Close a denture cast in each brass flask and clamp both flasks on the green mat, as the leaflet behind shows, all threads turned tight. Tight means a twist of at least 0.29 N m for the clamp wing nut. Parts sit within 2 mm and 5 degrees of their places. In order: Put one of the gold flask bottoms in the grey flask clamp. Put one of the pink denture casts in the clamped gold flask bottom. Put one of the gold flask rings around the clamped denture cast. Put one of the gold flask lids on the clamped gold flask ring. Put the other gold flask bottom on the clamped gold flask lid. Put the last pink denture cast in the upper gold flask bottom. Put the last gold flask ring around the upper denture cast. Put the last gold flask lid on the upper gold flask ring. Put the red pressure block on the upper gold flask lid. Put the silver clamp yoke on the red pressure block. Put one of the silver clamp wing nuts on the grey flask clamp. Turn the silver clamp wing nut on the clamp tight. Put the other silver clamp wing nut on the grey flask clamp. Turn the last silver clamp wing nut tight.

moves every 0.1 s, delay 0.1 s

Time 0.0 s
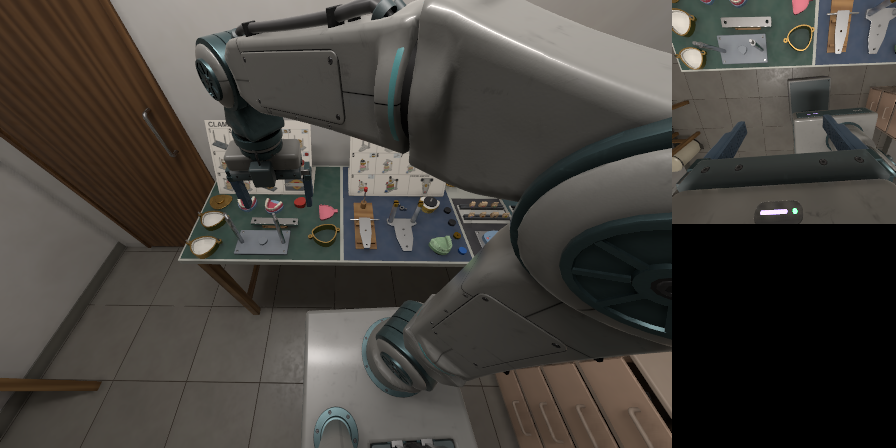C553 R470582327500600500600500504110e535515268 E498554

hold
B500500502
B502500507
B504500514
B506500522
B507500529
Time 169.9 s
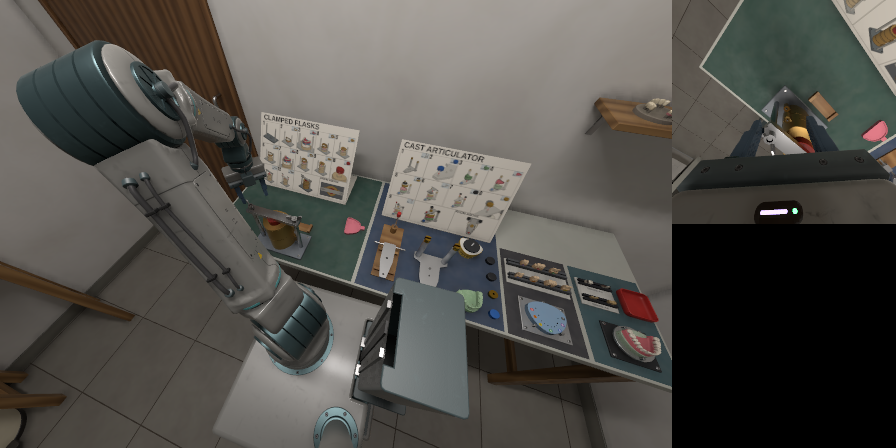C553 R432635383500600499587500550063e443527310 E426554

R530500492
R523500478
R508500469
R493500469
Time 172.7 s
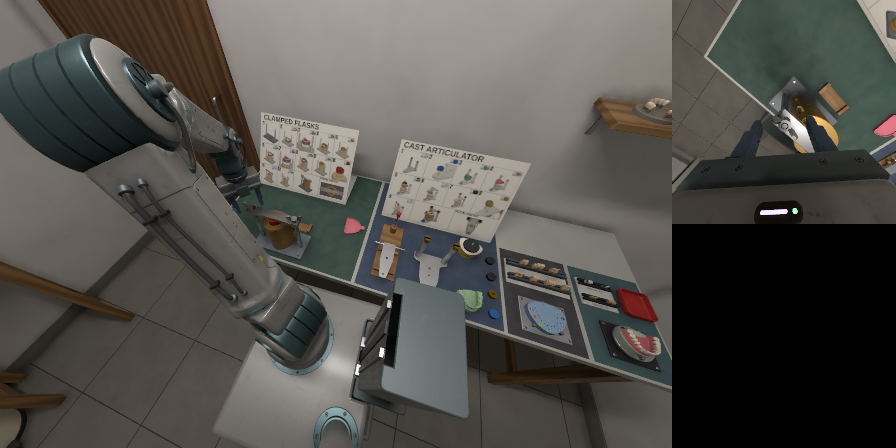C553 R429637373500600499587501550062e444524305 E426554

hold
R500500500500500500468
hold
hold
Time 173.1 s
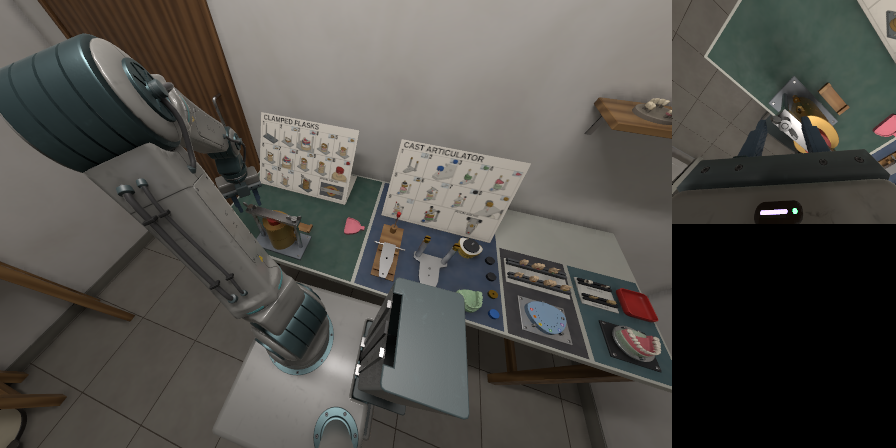C553 R428637373500600499587501550034e444524305 E426554

hold
R500500500500504500500
R500500500500510500500
R500500500500521500500
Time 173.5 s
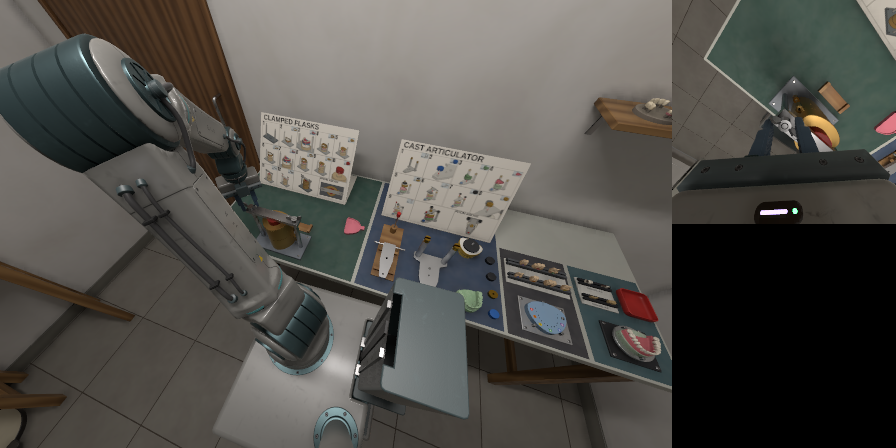C553 R428637373500600499589501546030e444524305 E426554

R500500500500535500500
R500500500500544500497
R500500500500547500509
R500500500499548500500
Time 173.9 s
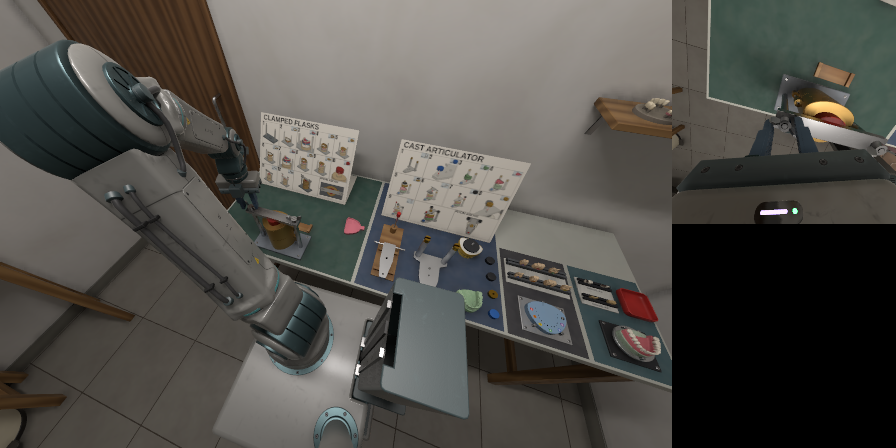C553 R428637373499600500600501495029e441525304 E426554

R499500499499548500500e482507494
R499500499500548500500
R499501499500548500500
R499501499499542500500
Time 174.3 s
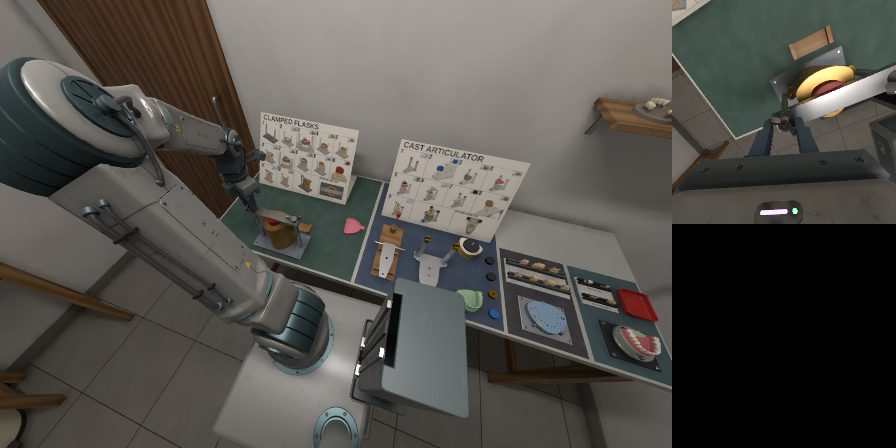C553 R429637373499600500572501431031e435528301 E426554

R499501499499531500500
R499501499500519500500
R499500499500509500500
hold
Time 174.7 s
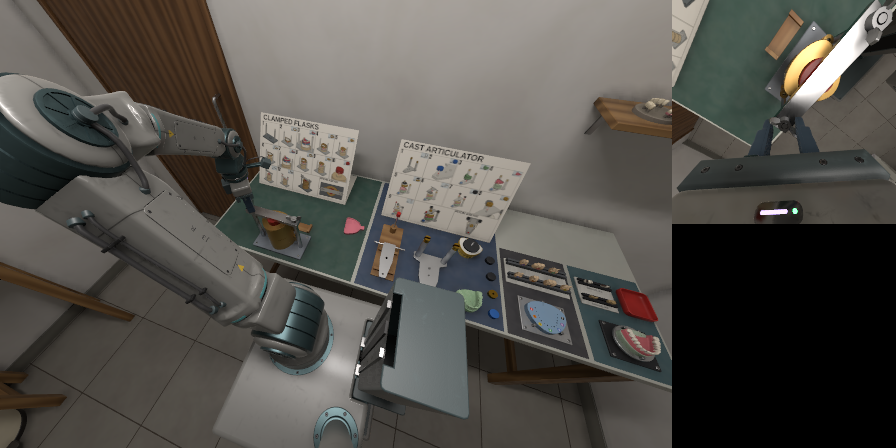C553 R429637373499600500540501408031e430530300 E426554

hold
R498501499500520500500
R498501499500536500500
R498501499500527501500
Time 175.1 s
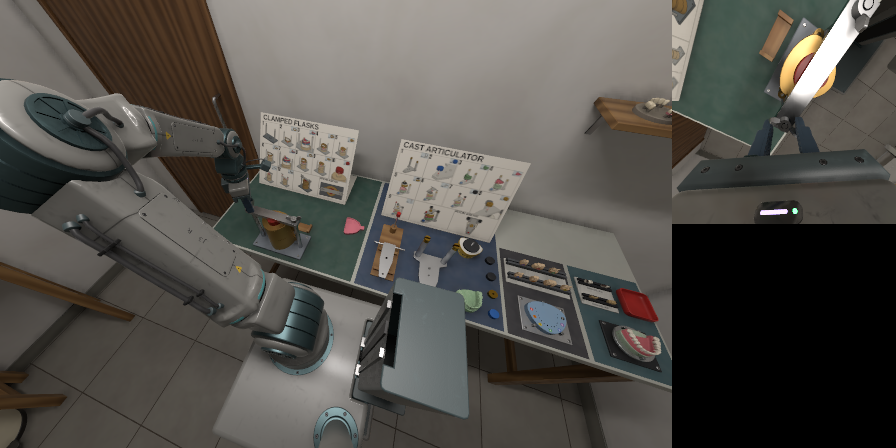C553 R429637373500600500521500402031e428531299 E426554

R498500500500511501500
hold
hold
R498501500500516501500
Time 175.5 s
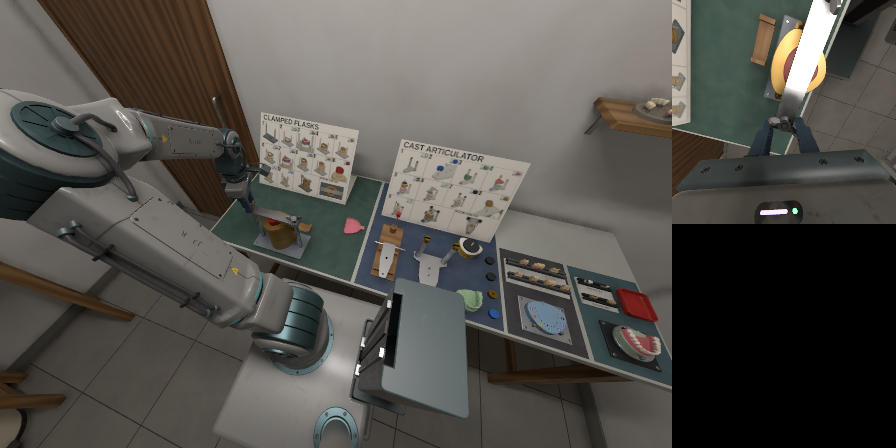C553 R429637373500600501506501400032e425532298 E426554

R498501500500528501500e485510496
R498501500500522500500
R498501500500511500500
R498501500500505501500
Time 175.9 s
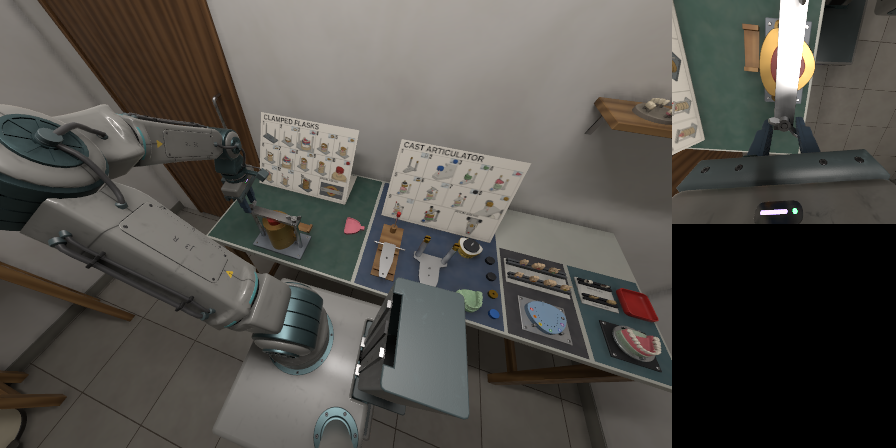C553 R429637373500600501482501402033e421535297 E426554

hold
hold
R498501500500503501509
hold
hold
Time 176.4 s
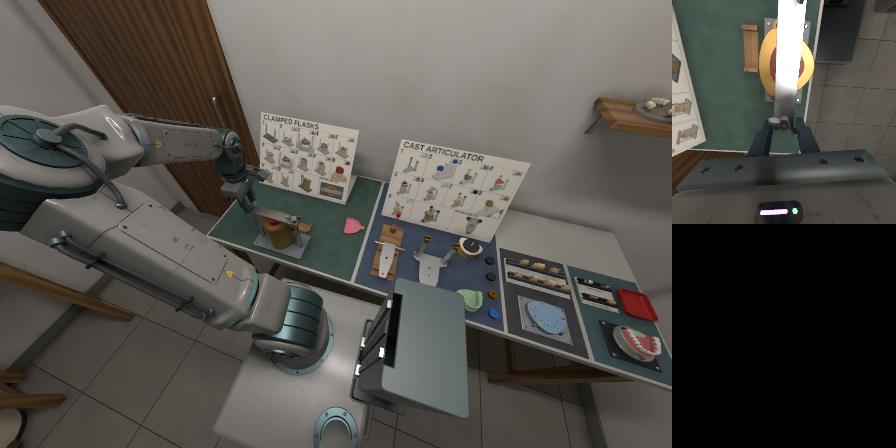C553 R429637373500600501481501402037e421535297 E426554

R500500500
hold
hold
R500488500
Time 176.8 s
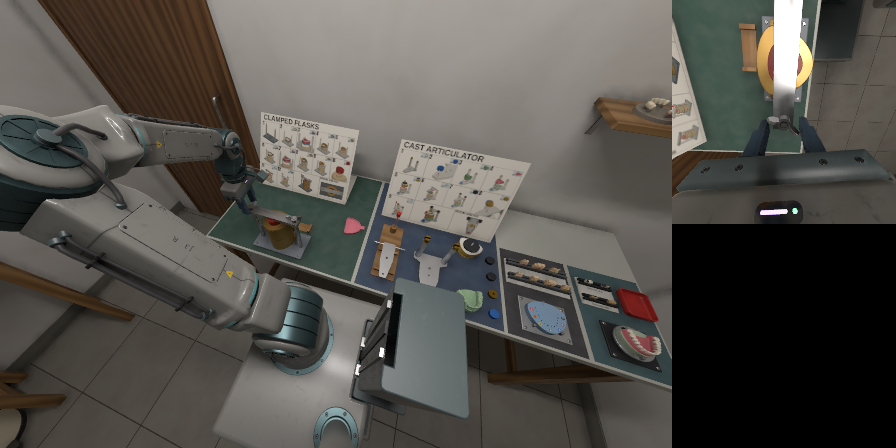C553 R428637373499600501479501402042e421535297 E426554

R501475500
R502463497
R504458492500500500540
R508460483499500500540
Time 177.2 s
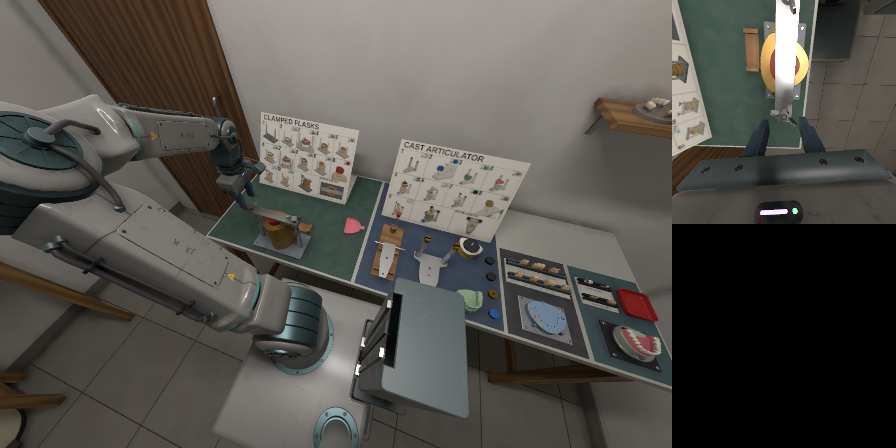C553 R429628373499600501479501402042e425531293 E426554

R512464477499500500540
R512473478499500500530
R509481482
R505491491
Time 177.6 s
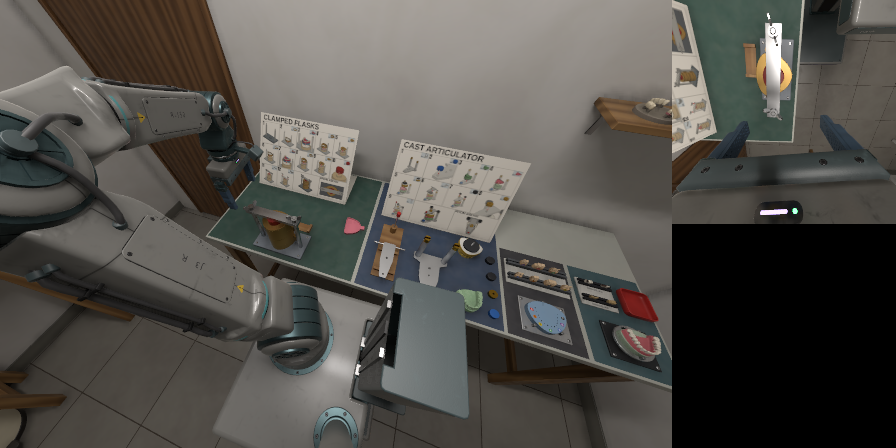C553 R433612365499600501479500402110e436524282 E426554

R502497497
R500500500
hold
hold
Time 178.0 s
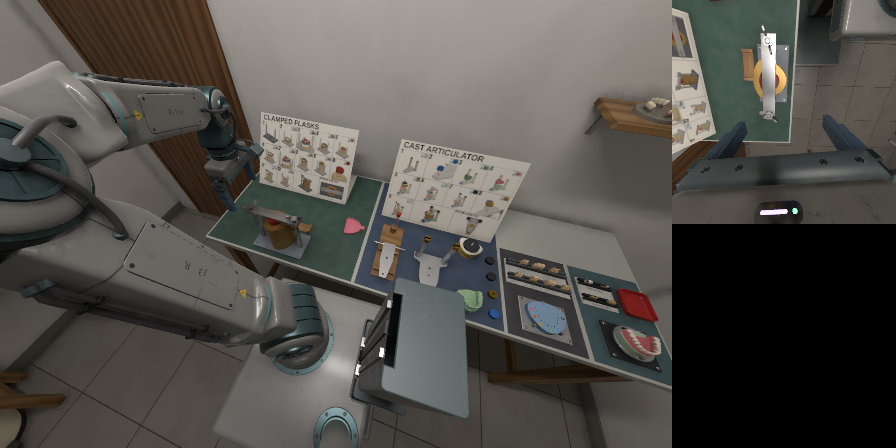C553 R434610362499600500479500402110e438523279 E426554

hold
hold
hold
hold
